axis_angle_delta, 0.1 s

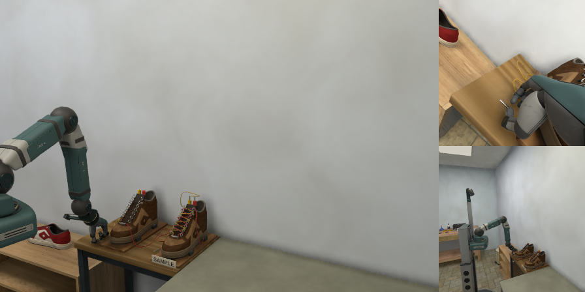R 524 154 -4, 0 0 -100, 96 29 0, 4, tips 18 33 107, 18 60 107, 7 43 74. Camera -510 -1370 876, 74 62 -25, 64 -77 0

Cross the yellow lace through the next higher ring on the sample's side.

position: 0.0 0.0 -0.1; rotation: -0.88 0.44 -0.19 0.1; gripper: 0.0; thumb: 0.0 0.5 0.0; index: 0.0 -0.4 0.1; middle: 0.0 0.0 0.0
